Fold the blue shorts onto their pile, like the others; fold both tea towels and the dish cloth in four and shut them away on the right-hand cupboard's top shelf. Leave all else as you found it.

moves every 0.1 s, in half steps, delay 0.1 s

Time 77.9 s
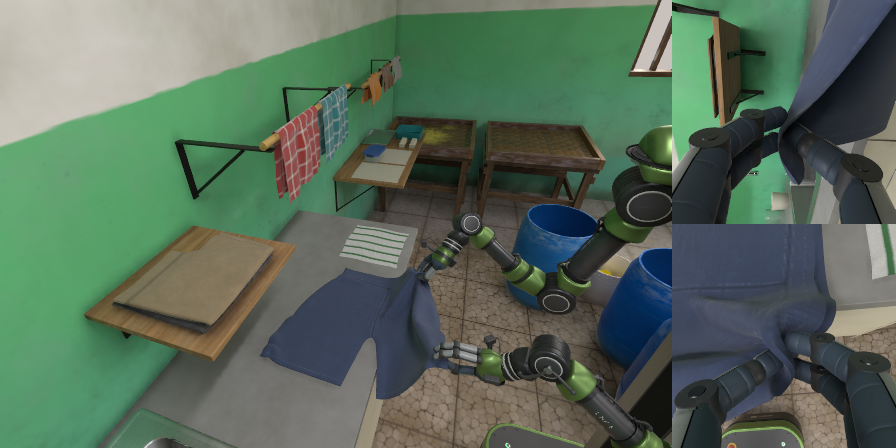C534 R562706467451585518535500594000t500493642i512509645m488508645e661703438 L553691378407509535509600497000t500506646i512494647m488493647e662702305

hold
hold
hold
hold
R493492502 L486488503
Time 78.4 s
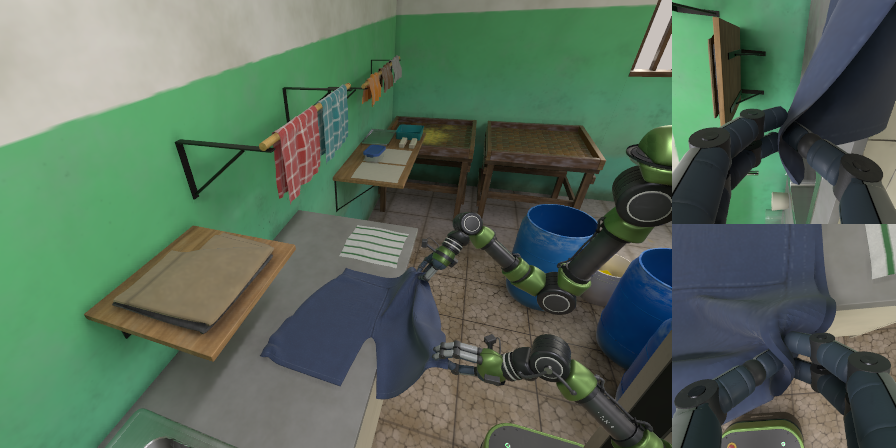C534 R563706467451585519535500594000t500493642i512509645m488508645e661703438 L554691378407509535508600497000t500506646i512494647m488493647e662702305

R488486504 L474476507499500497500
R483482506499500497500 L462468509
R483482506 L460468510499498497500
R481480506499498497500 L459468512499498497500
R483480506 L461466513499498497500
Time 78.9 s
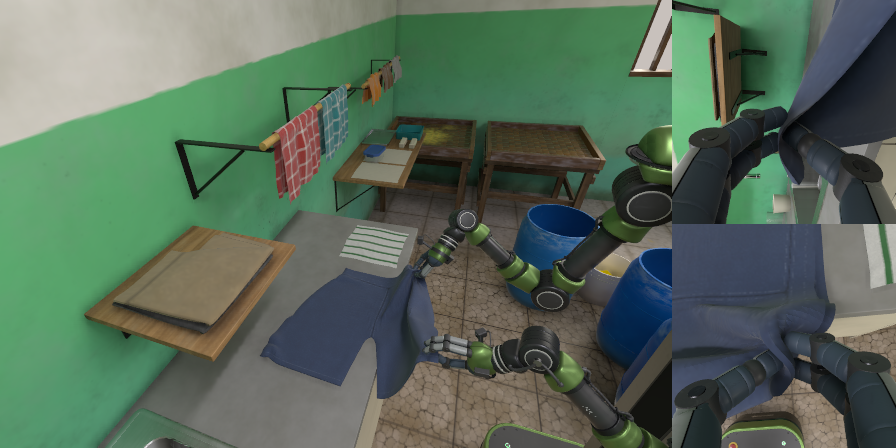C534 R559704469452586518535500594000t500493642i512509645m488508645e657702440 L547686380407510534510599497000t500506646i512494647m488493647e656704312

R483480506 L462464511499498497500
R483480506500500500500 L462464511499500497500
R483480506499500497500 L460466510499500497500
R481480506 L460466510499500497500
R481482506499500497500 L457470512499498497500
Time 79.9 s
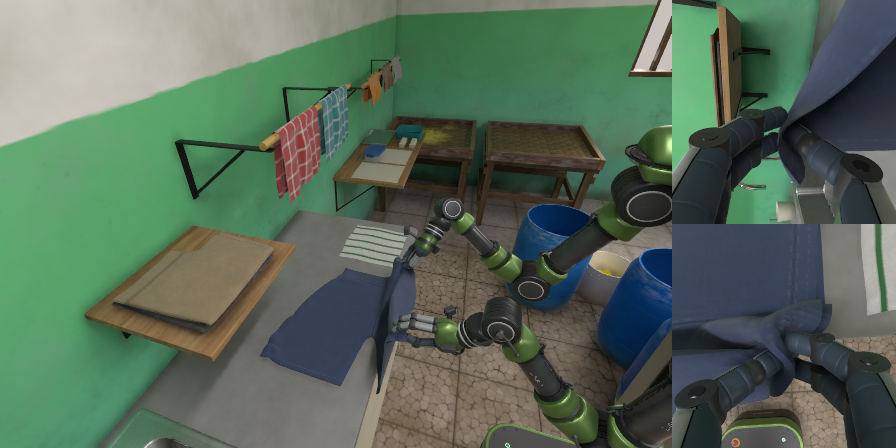C534 R550696472455588516534500594000t500493642i512509645m488508645e644697446 L528673385407516533515599495000t500506646i512494647m488493647e631705331

R478482507 L455476511
R477482509497500497500 L457474512500500496500
R476484508497500497500 L457474512500500496500
R476484508498500495500 L456476513500500496500
R476488508500500496500 L454484515498500495500
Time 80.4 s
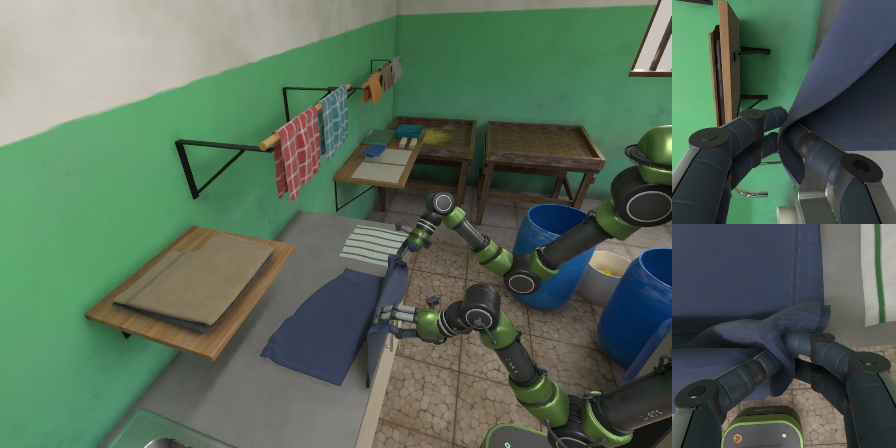C534 R544693474458589515534500594000t500493642i512509645m488508645e638693449 L518668388408520533519598494000t500506646i512494647m488493647e618702338

R473492509498500495500 L449490515498500495500
R473496509498500493500 L449494515498500495500
R471496508498500493500 L449496515498500493500
R473498509498500493500 L449498517497500492500
R473496509498500495500 L451496516498500493500
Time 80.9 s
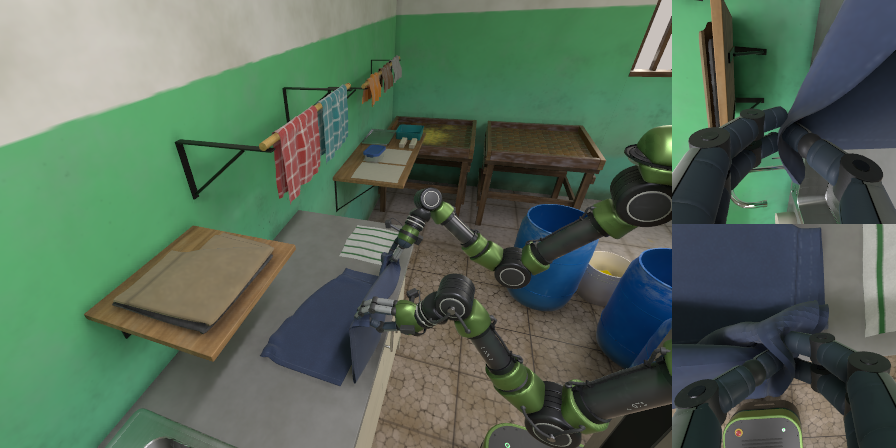C534 R538692476462592514534500594000t500493642i512509645m488508645e631688452 L506666392409525533523597492000t500506646i512494647m488493647e607697344

R483498506 L466496511
hold
R500498500500500500500
L503498497500500500500
hold
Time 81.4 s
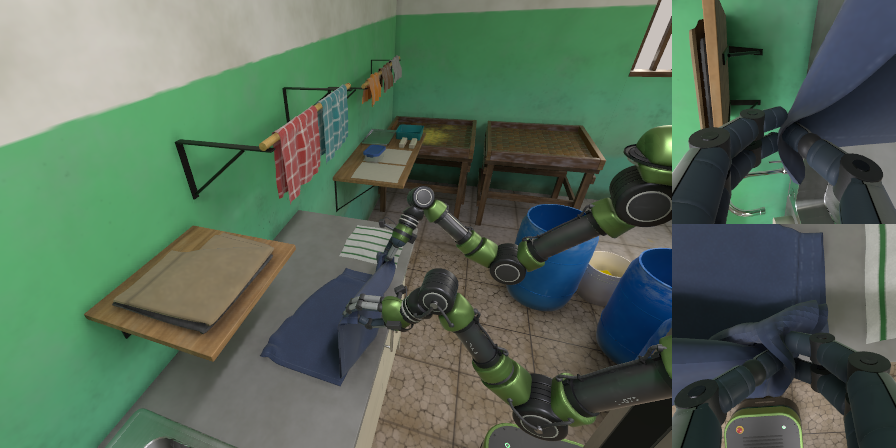C534 R535692477464593513534500594000t500493642i512509645m488508645e627685453 L500666394409527532526596491000t500506646i512494647m488493647e601693346

hold
hold
Re500494500 Le503494499
R503500499e503488499 Le506490496
Re506482496 L503500499e511484493
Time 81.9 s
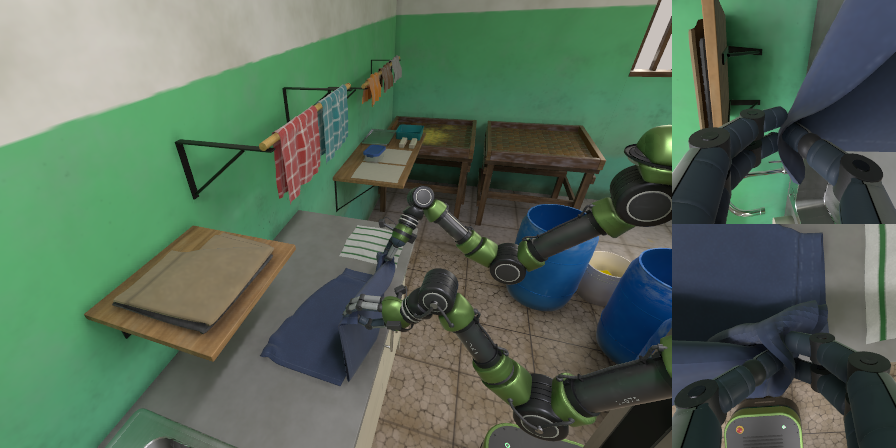C534 R534692477464593513534500594000t500493642i512509645m488508645e627685453 L500666394409527532526596491000t500506646i512494647m488493647e602693346

Re508476495 Le516478491
Re511470493 Le519472488
Re513464494 Le522468487
Re513462494 L503500497e522464487
Re513462494 Le522464487
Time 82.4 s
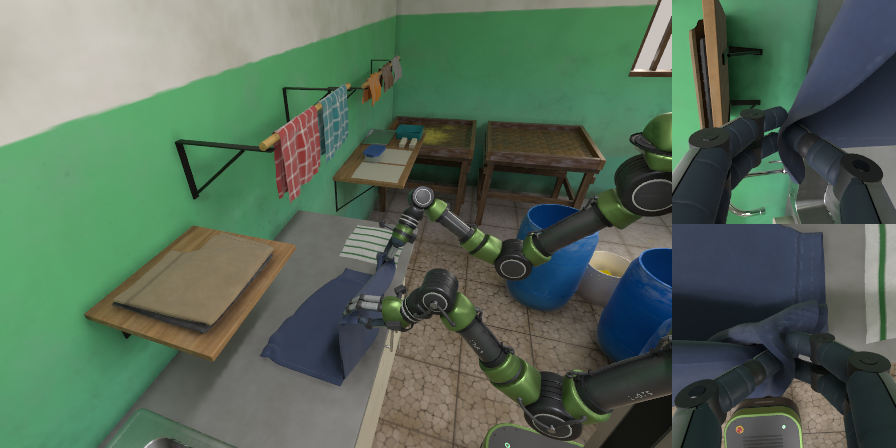C534 R535692477464593513534500594000t500493642i512509645m488508645e629680452 L500667394409527532526596491000t500506646i512494647m488493647e605689344

Re511462493 Le519464488
R503498499e510464495 L503498499e517466489
Re508468497 Le514468492
R503496499e505474498 L503498499e510474495
Re503480499 Le506482496
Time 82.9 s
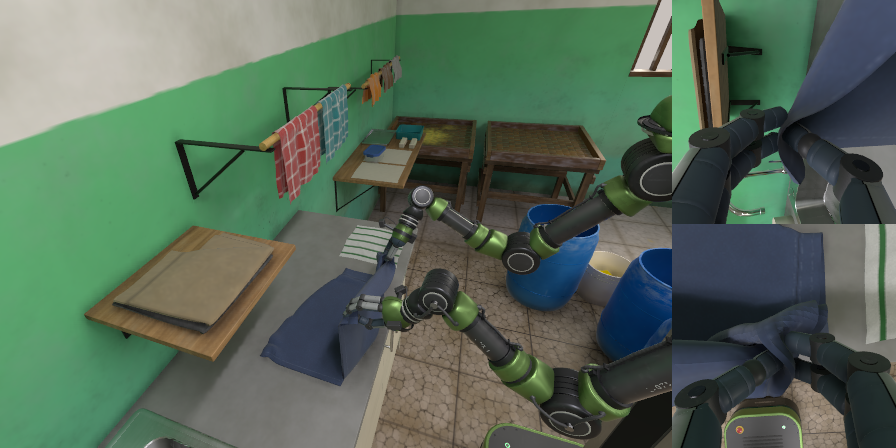C534 R535692477464593513534500594000t500493642i512509645m488508645e633672451 L500667394409527532526596491000t500506646i512494647m488493647e610681341

hold
hold
hold
hold
hold
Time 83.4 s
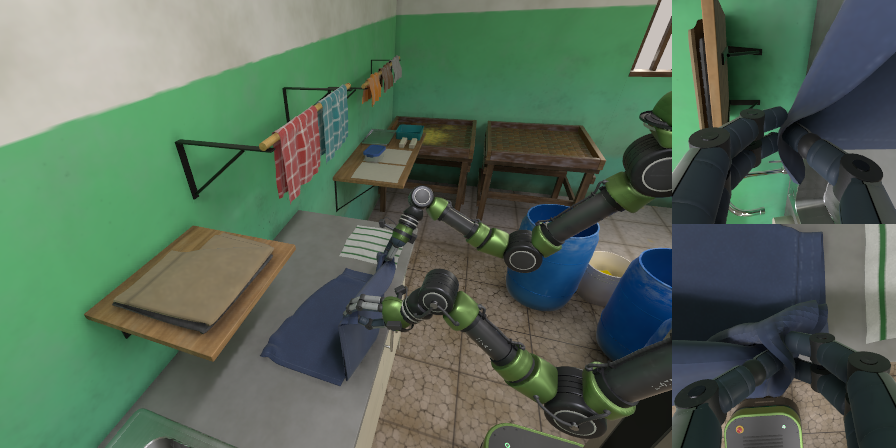C534 R535692477464593513534500594000t500493642i512509645m488508645e633670450 L500667394409527532526596491000t500506646i512494647m488493647e611679341

L503496497
R505496498 L506496496 B501500500
R508498497 L508498495 B503500500
R510498495 L510498495 B504500500
R513500494 L512498496 B505499500
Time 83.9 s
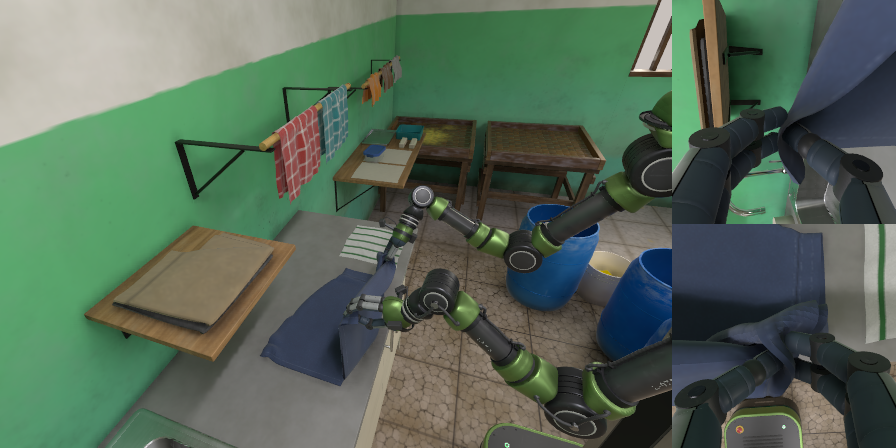C534 R535692477464592513534500594000t500493642i512509645m488508645e633670450 L501666394409527532526596491000t500506646i512494647m488493647e611679341

R515498493 L515498493 B507499500
R520498493 L520498493 B508499500
R523498491 L521498491 B509500500
R526498488 L523498490 B510500500
R528496487 L527498487 B511499500
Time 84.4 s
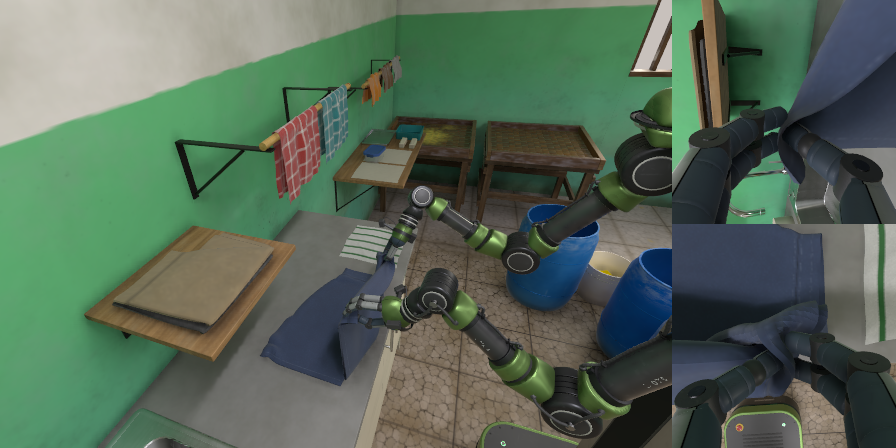C534 R534692478464592513534500594000t500493642i512509645m488508645e632672451 L500666394409527532526596491000t500506646i512494647m488493647e610680341

R529498485 L529498485 B511499500
R530498488 L531496486 B512499501
R533498487 L533498487 B513499501
R535500486 L534498485 B514499500
R536500484 L535500486 B515499500
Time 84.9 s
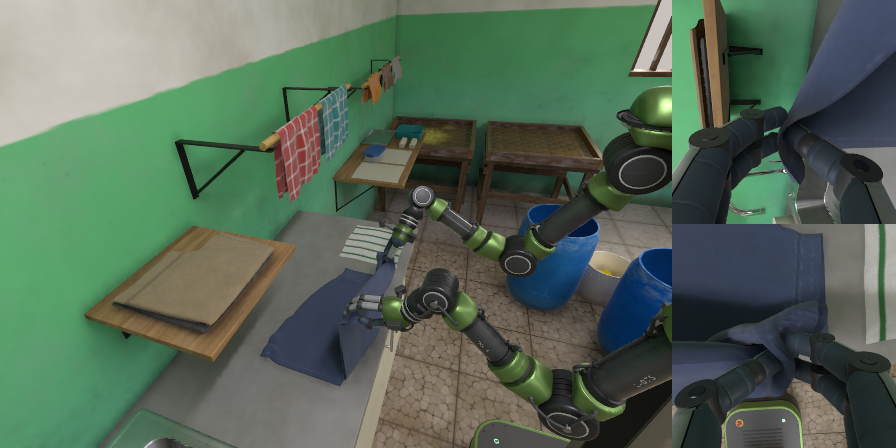C534 R534692477464592513534500594000t500493642i512509645m488508645e631675451 L500666394409527532526596491000t500506646i512494647m488493647e609682341

R538498484 L538500484 B516499500
R539498483 L539498483 B516499500
R541498483 L539498483 B516499500
R541498481 L541498481 B517498500
R541498481 L541498481 B517498500
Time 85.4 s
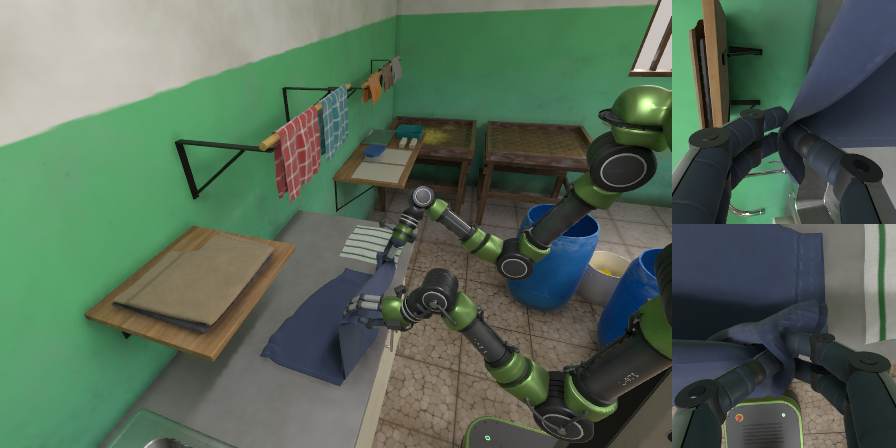C534 R535692477464592513534500594000t500493642i512509645m488508645e630679451 L500666394409527532526596491000t500506646i512494647m488493647e607684341

R541498483 L541498483 B517499500
R542498484 L541498483 B517499501
R543498482 L541498481 B517499501
R541498481 L541498481 B517499500
R541500481 L541498481 B517499500
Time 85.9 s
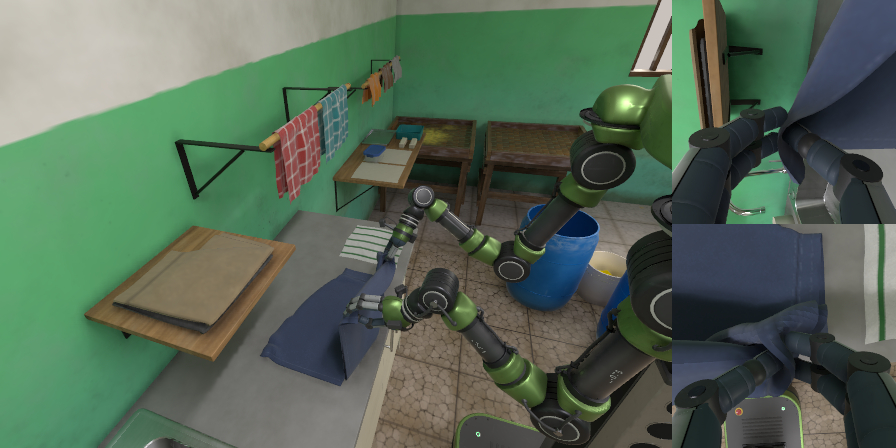C534 R535692477464592513534500594000t500493642i512509645m488508645e628682452 L501666394409527532526596491000t500506646i512494647m488493647e606685341

R541498483 L541498483 B516498500
R540500485 L538500484 B516498500
R538498484 L538498484 B515499500
R536498484 L536498484 B515499501
R534498483 L534500483 B514499500
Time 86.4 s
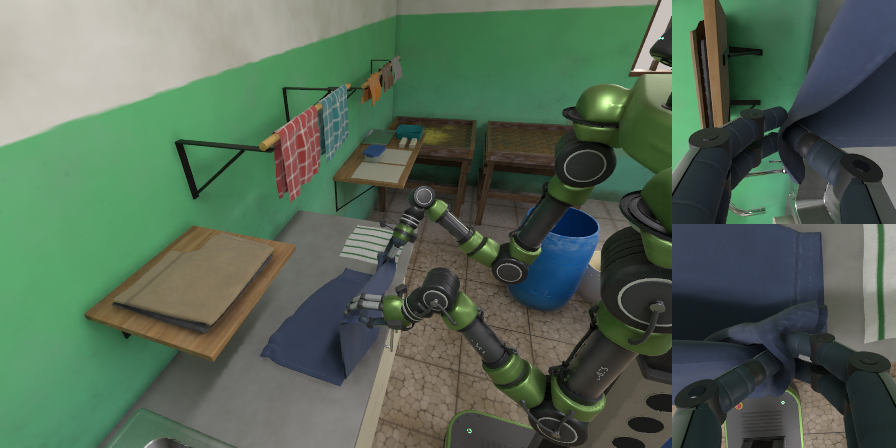C534 R535692478464592513534500594000t500493642i512509645m488508645e627684452 L501666394409527532526596491000t500506646i512494647m488493647e605686340

R534498485 L532498484 B513499500
R533498487 L531498486 B512499500
R530498488 L530498488 B512499501
R528498489 L528498489 B511499500
R525500490 L523498490 B509500500
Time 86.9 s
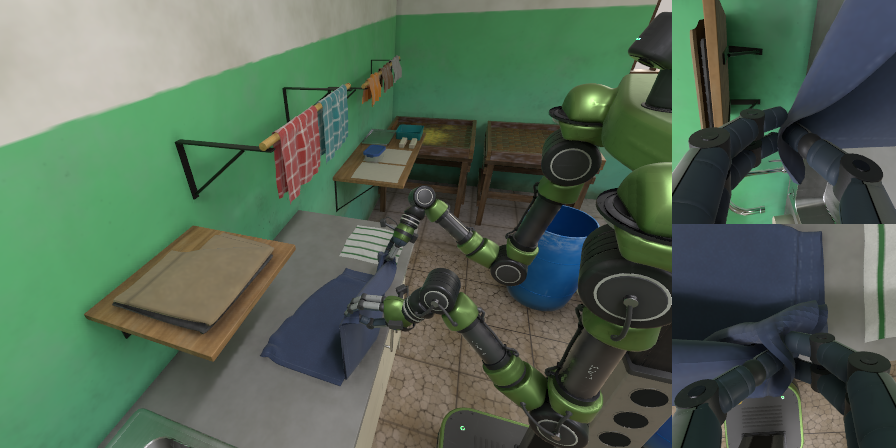C534 R536692477464592513533500594000t500493642i512509645m488508645e627685452 L501666394409527532526596491000t500506646i512494647m488493647e605686339

R523498491 L521498491 B508500500
R521498491 L521500491500502500500 B507499500
R516498491500502500500 L518498492 B506499500
R513498494 L515498495 B505500500
R512498496 L510498495 B504500500
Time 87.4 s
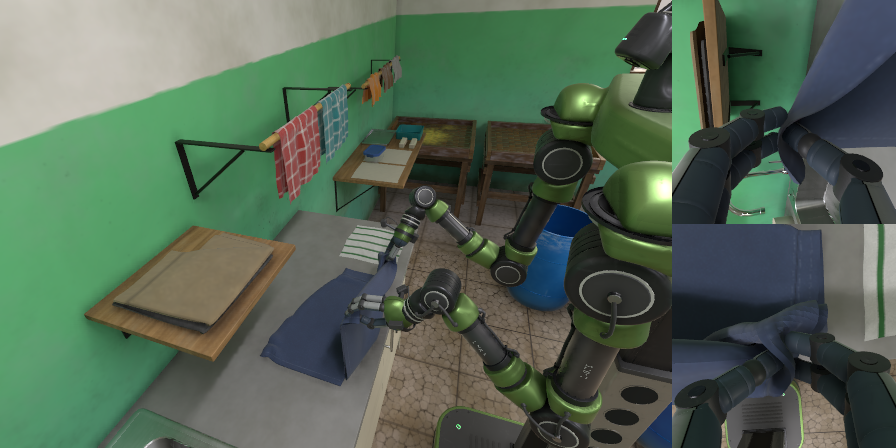C534 R536692477464593513534500594000t500493642i512509645m488508645e627686452 L502666394410527533526596491000t500506646i512494647m488493647e605686338

L508500495
hold
hold
hold
R503500499
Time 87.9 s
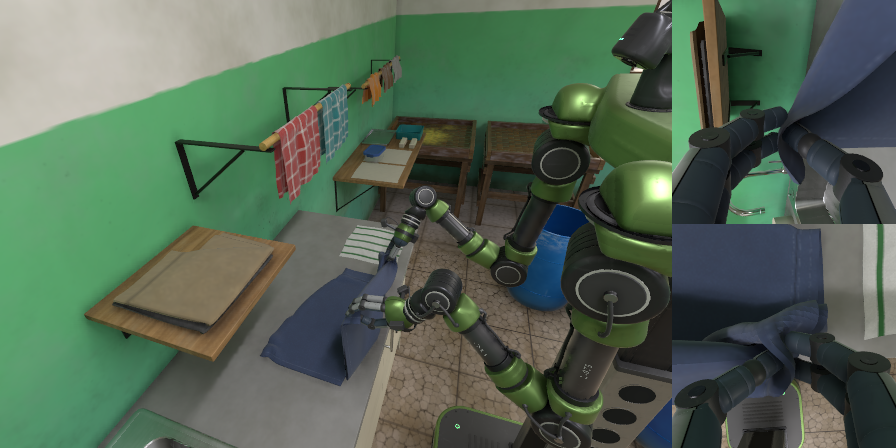C534 R536692477464593513534500594000t500493642i512509645m488508645e627686451 L502666394410528533526596491000t500506646i512494647m488493647e605686338

hold
hold
hold
hold
hold
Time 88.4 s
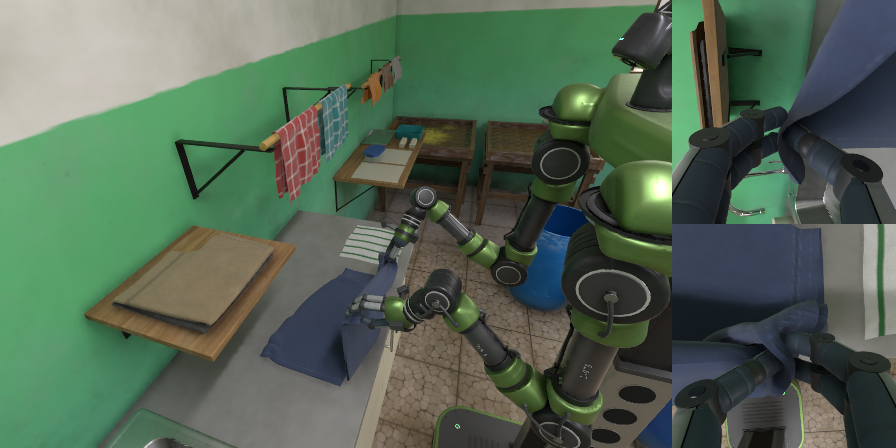C534 R536692477465593513534500594000t500493642i512509645m488508645e627686451 L502667394410528533526596491000t500506646i512494647m488493647e605686338

hold
hold
hold
hold
hold
hold
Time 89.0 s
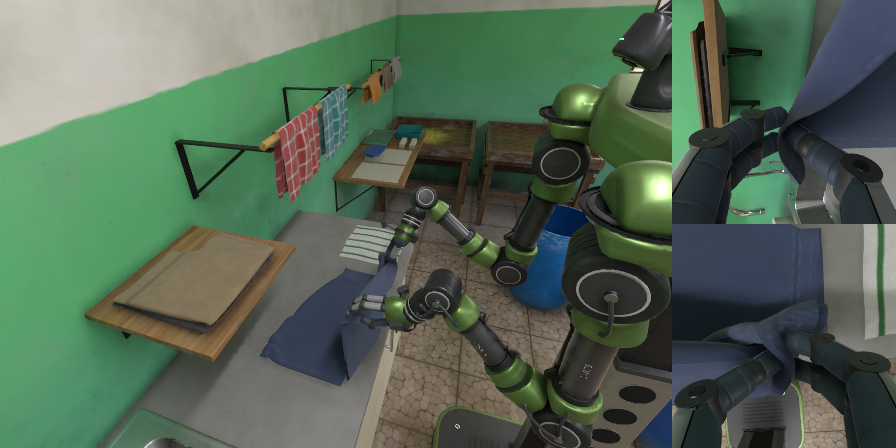C534 R536692477464593513534500594000t500493642i512509645m488508645e627686451 L502666394410528533526596491000t500506646i512494647m488493647e605686338

hold
hold
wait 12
R495502502499500497500 L489500502499500497500
R486504503498498495500 L474502505
R479508505497498492500 L464504510498498495500
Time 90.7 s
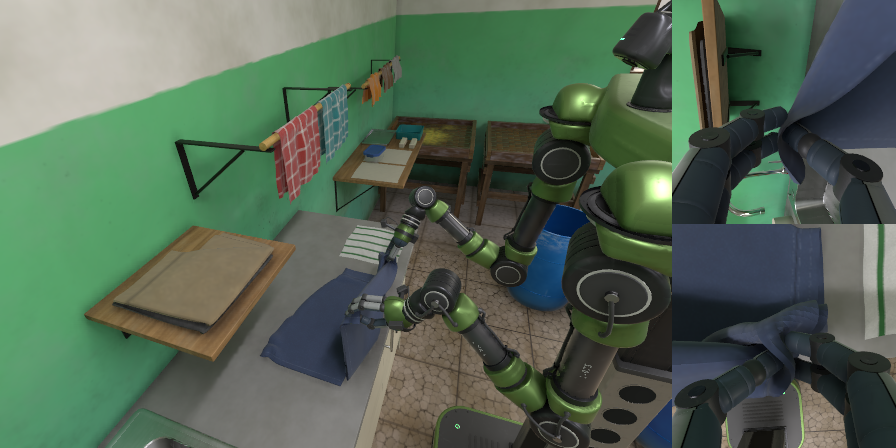C534 R536693477465593513534500594000t500493642i512509645m488508645e627686452 L501667394410528533527596491000t500506646i512494647m488493647e605686338

R479510505497498490500 L462508511498498495500
R481510506 L464512510498498495500
R483512504498500493500 L469520509498500493500
R485512505498500493500 L471526508498500493500
R485512505498500493500 L471528508497500492500
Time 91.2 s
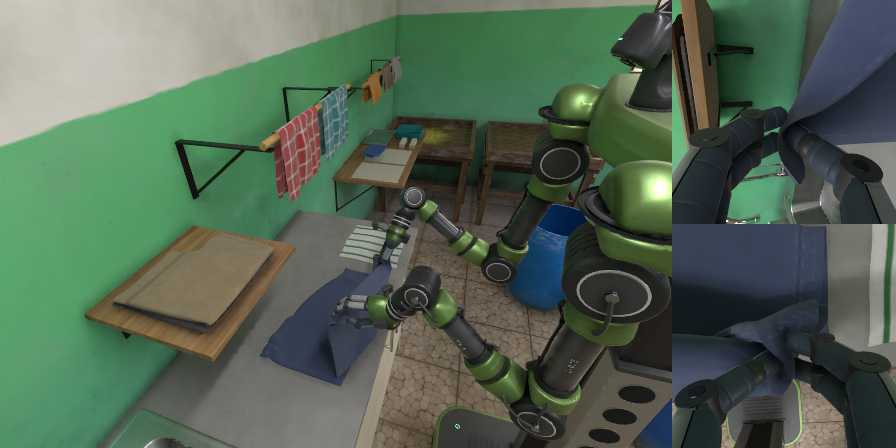C534 R531695478471595510533500594000t500493642i512509645m488508645e621685455 L493670396411533531531594489000t500506646i512494647m488493647e597686344

R483512506498500493500 L470530510497500492500
R483514506498500495500 L469530509497500492500
R483514506498500495500 L469530509498500493500
R483514506498500495500 L469528509498500493500
R483514504498500493500 L471528508498500493500
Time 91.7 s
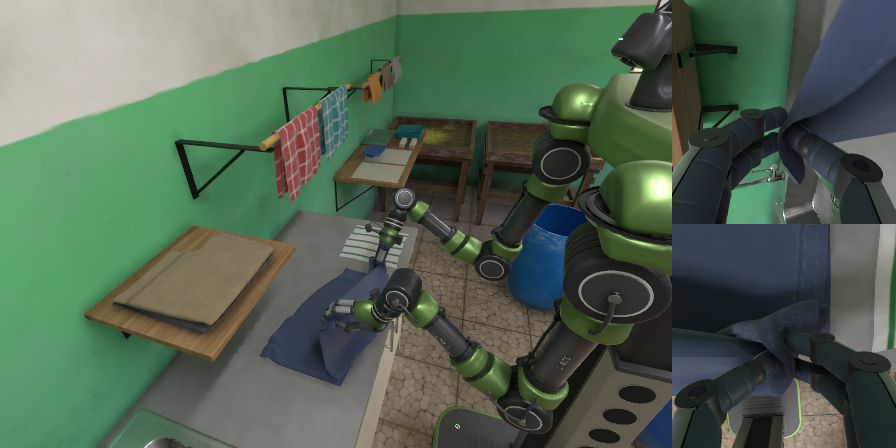C534 R527699480476597509533500594000t500493642i512509645m488508645e616684457 L486677399413538531536592487000t500506646i512494647m488493647e591686347

R483512506498500493500 L472528511497500492500
R483512506498500493500 L470530510497500492500
R483514506497500492500 L470530510497500492500
R483514506 L469530508497500492500
R483514506498500495500 L471528508497500492500
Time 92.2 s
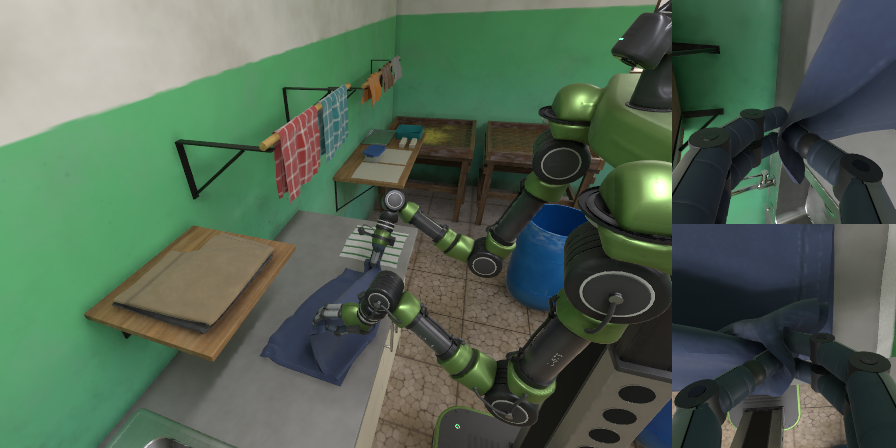C534 R523702481481598507533500594000t500493642i512509645m488508645e611682459 L479683401415544530541590485000t500506646i512494647m488493647e585685350

R483514506498500493500 L469530509498500493500
R483514506497500492500 L468532511498500493500
R481516506497500490500 L468534511498500493500
R481516506497500490500 L468534511497500492500
R481516506497500490500 L468532511497500492500
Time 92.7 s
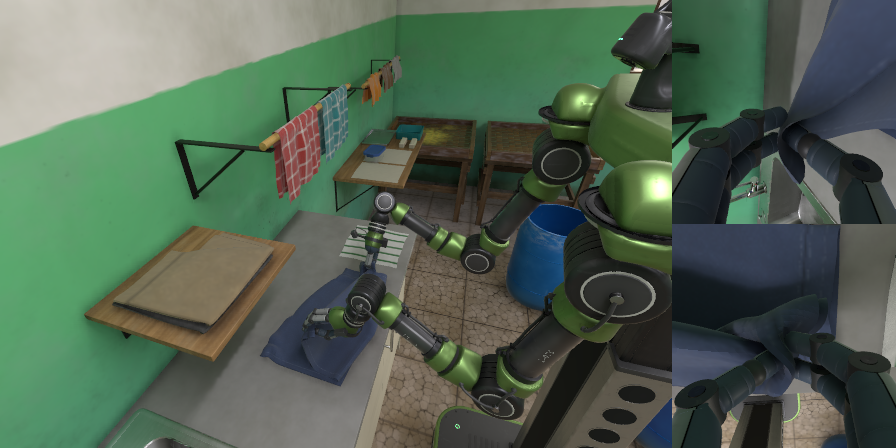C534 R519706483487599505533500594000t500493642i512509645m488508645e605680461 L471691404418549529547587484000t500506646i512494647m488493647e579684353

R480516507497500492500 L468532511497500492500
R480516507497500492500 L468532511498500493500
R480516507497500492500 L469534509498500493500
R483516506497500490500 L469532509498500493500
R483516506497500490500 L467532509497500492500
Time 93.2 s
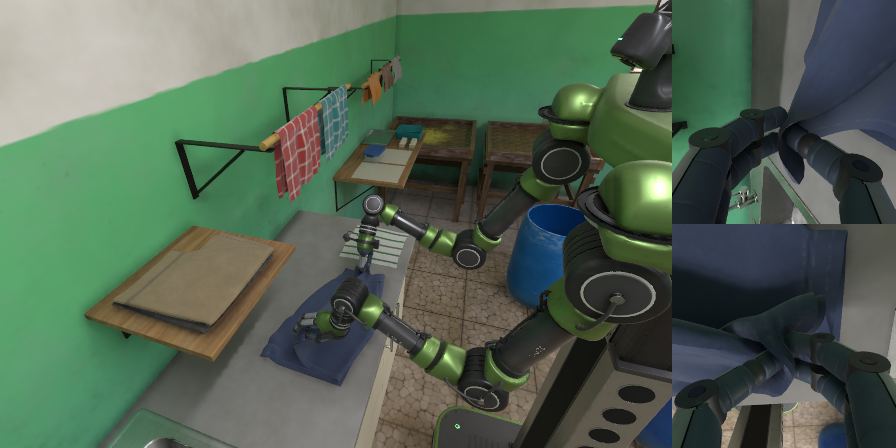C534 R514710485494600502533500594000t500493642i512509645m488508645e599677464 L464699406421555528552584482000t500506646i512494647m488493647e572682356

R481516506497500490500 L466532511497500492500
R480516507497500492500 L466534511497500490500
R480516507497500492500 L468534511497500490500
R480516507497500492500 L468532511498500493500
R483516506497500490500 L468532511498500495500
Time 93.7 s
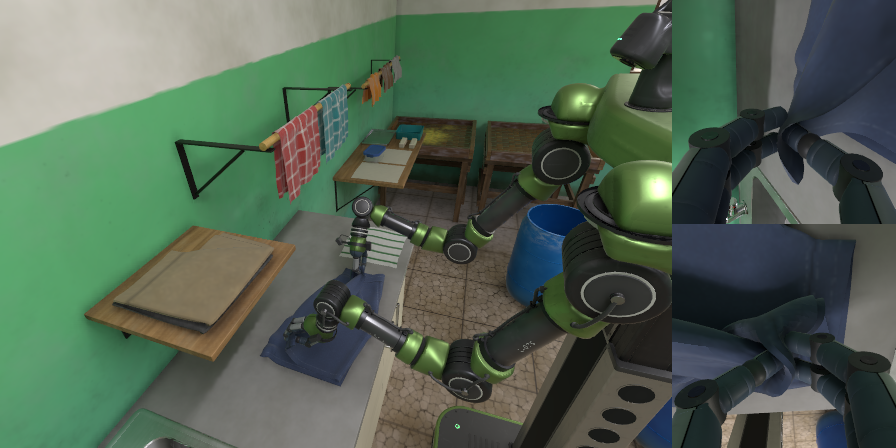C534 R510714486501600499533500594000t500493642i512509645m488508645e593674467 L456707409425560527557580480000t500506646i512494647m488493647e565679360

R483516506497500490500 L468532511498500495500
R483516506497500490500 L468530511
R482516508497500490500 L468532511500500496500
R482516508497500490500 L468532511500500496500
R483516506495500490500 L468532511498500495500
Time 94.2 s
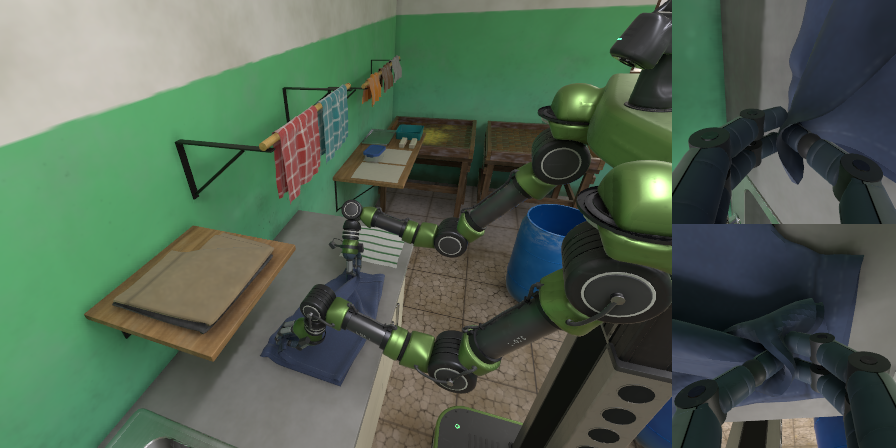C534 R505718488509600497533500594000t500493642i512509645m488508645e585669470 L449714412427563526560577479000t500506646i512494647m488493647e557675363

R483516506495500490500 L468532511
R483516506497500490500 L466530511499500497500
R482516508497500490500 L467530509500500496500
R483514506497500490500 L469528509500500496500
R490508505 L481518506
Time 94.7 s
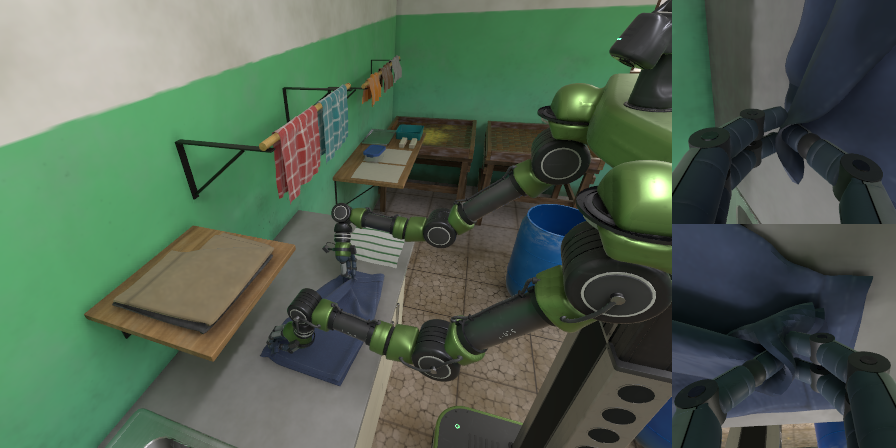C534 R501722490517598494533500594000t500493642i512509645m488508645e577662473 L441722415429566525562575478000t500506646i512494647m488493647e549669367

L490508503
hold
R505498498500500500500
L503498497
R503498499
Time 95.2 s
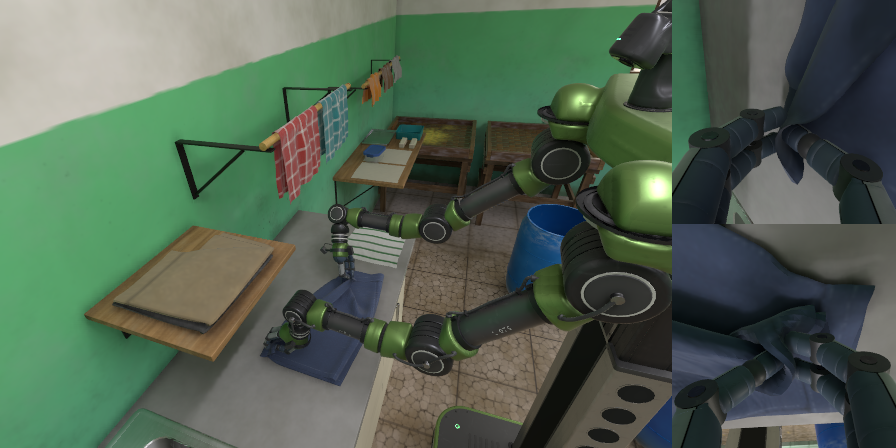C534 R500723490519598493533500594000t500493642i512509645m488508645e574658475 L439724415430567525563575478000t500506646i512494647m488493647e545666368

hold
hold
R515488493502500505500 L515486495
R530476488503500510500 L530474490499498502500
R541470483504500512500 L542464486500498504500
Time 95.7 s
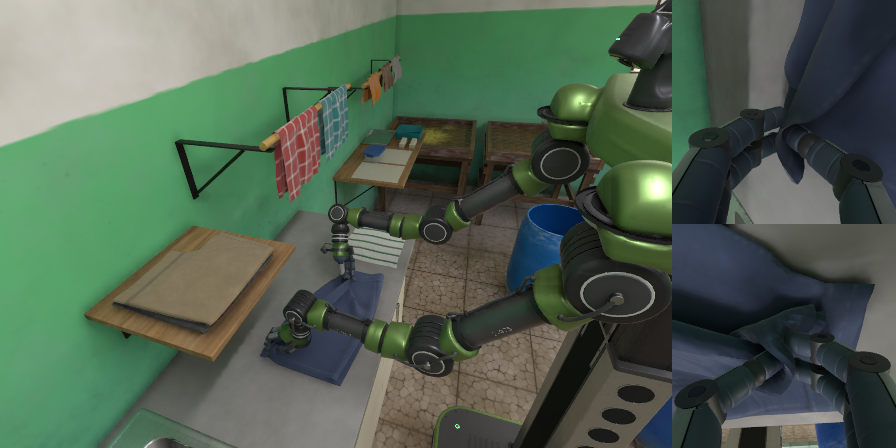C534 R501722490518598494533500594000t500493642i512509645m488508645e574659474 L440723415430567525563574478000t500506646i512494647m488493647e546667368

R544466485504500512500 L544462485
R542468484504500512500 L542462484502500505500
R542468484504500512500 L540464485
R541470483504500512500 L540466485502500505500
R541468483505500510500 L542466486500500504500
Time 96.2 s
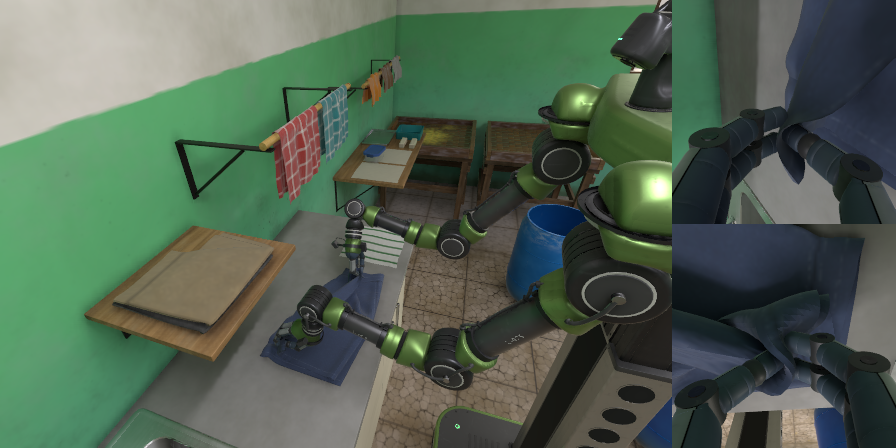C534 R509716486508600497533500594000t500493642i512509645m488508645e587670469 L449715412428564525561577479000t500506646i512494647m488493647e555673364

R541468483505500510500 L544466487500500504500
R541468483504500512500 L542464486500500504500
R542470484505500510500 L540464485502500505500
R541472483503500508500 L539464487502500507500
R540474485502500507500 L537464486502500507500
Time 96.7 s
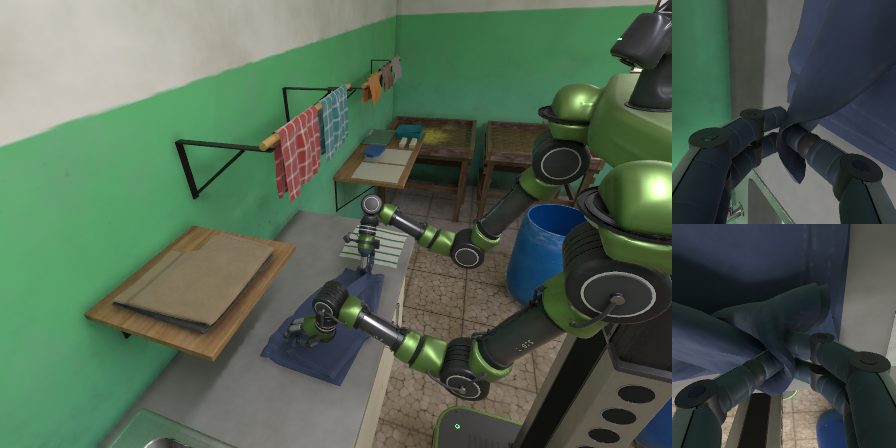C534 R518709483499600500534500594000t500493642i512509645m488508645e598677464 L457708409426561526558579479000t500506646i512494647m488493647e564678360

R538474484502500507500 L537464488502500507500
R540476485502500505500 L535466486502500507500
R540474485502500505500 L535466486503500508500
R540474485502500505500 L537466486
R540474485502500507500 L537464486502500505500
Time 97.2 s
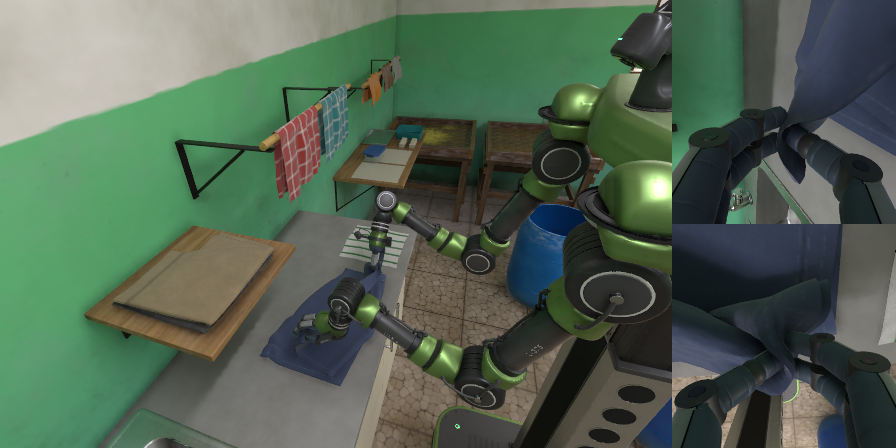C534 R526704480495600502534500594000t500493642i512509645m488508645e606681461 L465700406422557527554582481000t500506646i512494647m488493647e571681357

R538474484502500507500 L537464488502500507500
R538478484502500505500 L535470488502500507500
R528500489500500500500 L527488491502500505500
R515524493498500495500 L515510493
R498534499497500490500 L496526500501500498500
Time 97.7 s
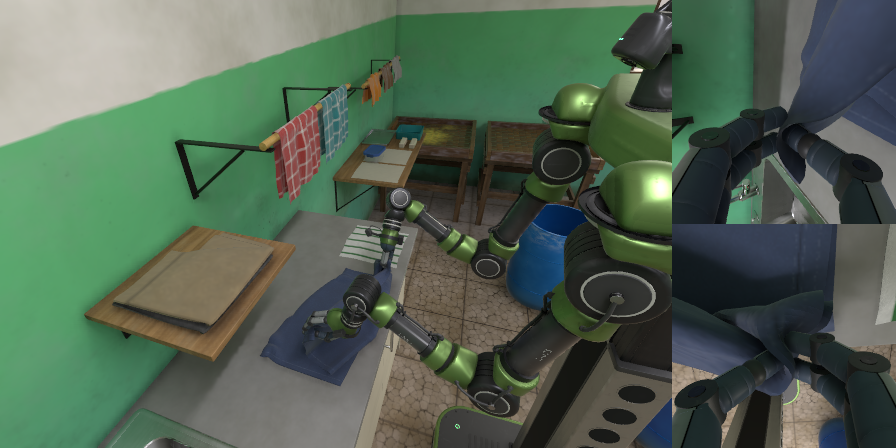C534 R533700477491600503534500594000t500493642i512509645m488508645e613683458 L472694404420554528550584482000t500506646i512494647m488493647e577683354

R485532505496500488500 L478534507498500495500
R478524507496500488500 L468534511497500492500
R476522508495500490500 L465534512497500492500
R476522508497500490500 L465534512497500490500
R476522508497500490500 L466532511497500490500
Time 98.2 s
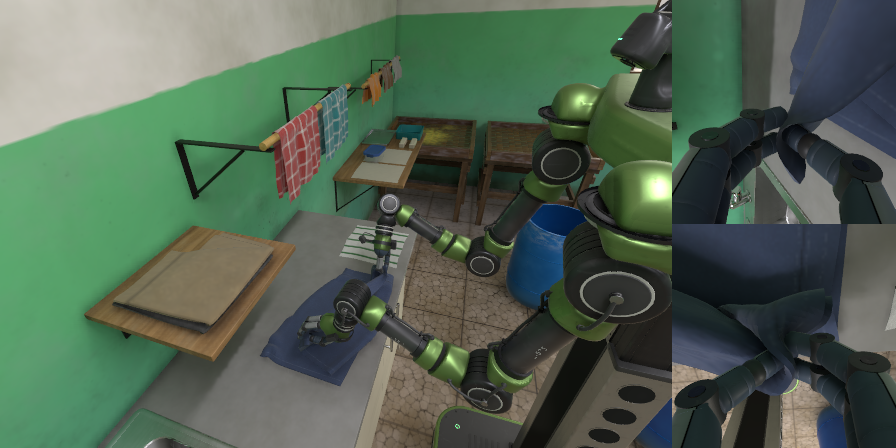C534 R529707478500600500534500594000t500493642i512509645m488508645e609682459 L467702406423557527554582481000t500506646i512494647m488493647e574682356

R476522506497500490500 L466532511497500492500
R476522506495500490500 L466532511497500492500
R476522506495500490500 L465532512497498492500
R474522507495500490500 L465532512497498490500
R473524509496498488500 L463534512497500490500
